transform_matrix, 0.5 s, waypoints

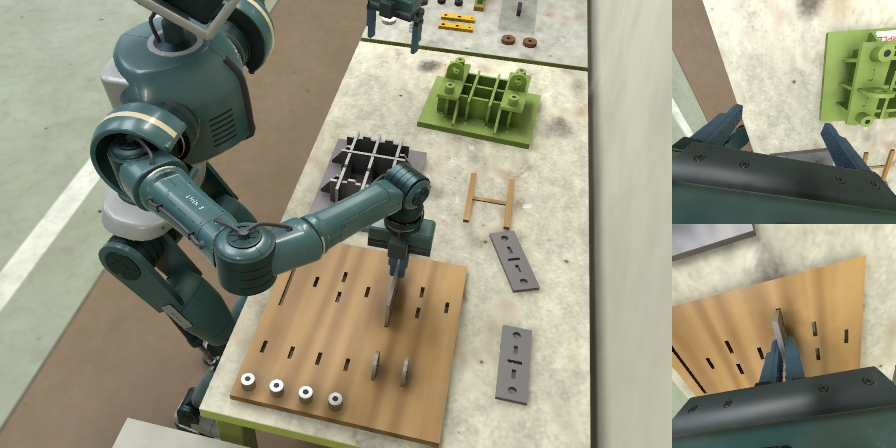R 496 -175 913, 0 1 -100, 100 0 0, 6. L 360 440 1019, -1 1 -100, 93 -36 -1, 110. Base. Camera 589 -1012 1875, -17 68 -71, 97 25 0
right matrix: -0.001 1.000 -0.002 0.496 1.000 0.001 0.010 -0.175 0.010 -0.002 -1.000 0.913; gripper: 0.006
left matrix: 0.361 0.932 -0.007 0.360 0.932 -0.361 0.007 0.440 0.004 -0.009 -1.000 1.019; gripper: 0.110
base: 0.000 0.000 0.000

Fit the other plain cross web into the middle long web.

right matrix: 0.213 0.977 0.002 0.485 0.977 -0.213 0.006 -0.141 0.007 0.001 -1.000 0.994; gripper: 0.000
left matrix: 0.361 0.932 -0.006 0.360 0.932 -0.361 0.007 0.440 0.004 -0.008 -1.000 1.020
